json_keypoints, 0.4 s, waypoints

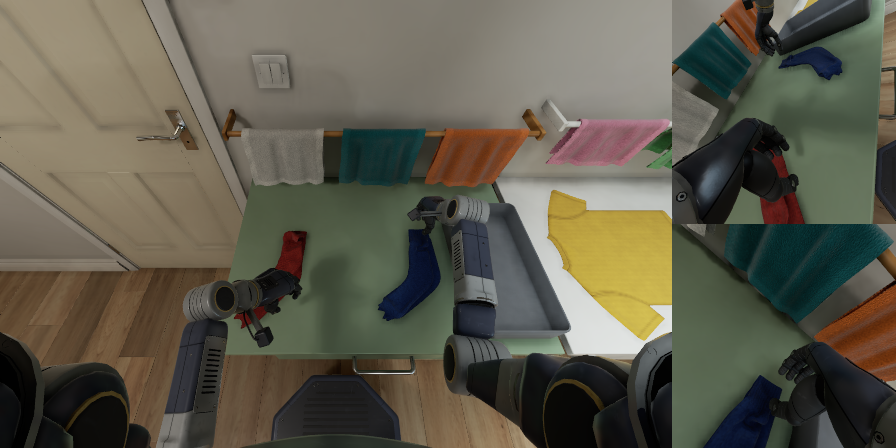R 578 -263 878, 0 0 -100, 100 5 0, 37, tips 15 21 124, 21 73 125, 4 73 125, -13 73 122, -28 76 109. L 340 127 881, 1 0 -100, -72 69 -1, 37, tips 15 -21 124, 21 -73 125, 4 -73 125, -12 -73 122, -28 -75 110. Base. Head 0 55. Camera 105 -1 1559, 57 0 -82, 0 -100 0
{"right": {"points": [578.5, -262.9, 997.7, 550.1, -264.2, 877.7, 606.9, -261.2, 877.7], "thumb": [14.8, 20.9, 124.4], "index": [21.2, 72.9, 125.2], "middle": [3.9, 72.5, 125.1], "ring": [-12.7, 73.1, 121.8], "little": [-27.7, 75.5, 109.3]}, "left": {"points": [339.0, 127.2, 1000.7, 319.3, 146.4, 880.5, 360.1, 107.0, 880.9], "thumb": [14.6, -21.2, 124.1], "index": [21.0, -73.2, 124.9], "middle": [3.9, -72.7, 124.9], "ring": [-12.4, -73.1, 121.7], "little": [-27.9, -75.2, 109.5]}, "base": [0.0, 0.0, 0.000], "head": [0.000, 0.961]}

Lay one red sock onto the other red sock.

{"right": {"points": [578.5, -262.9, 997.7, 550.0, -264.2, 877.7, 607.0, -261.2, 877.8], "thumb": [14.9, 20.8, 124.4], "index": [21.1, 72.2, 125.1], "middle": [4.0, 72.6, 125.1], "ring": [-12.6, 73.2, 121.7], "little": [-27.6, 75.0, 109.3]}, "left": {"points": [337.6, 232.3, 972.3, 316.7, 251.3, 852.1, 359.9, 212.8, 852.5], "thumb": [14.6, -20.2, 124.1], "index": [20.9, -72.8, 124.9], "middle": [3.9, -73.7, 124.9], "ring": [-12.4, -74.2, 121.7], "little": [-27.8, -74.7, 109.5]}, "base": [-0.2, 0.0, 0.000]}
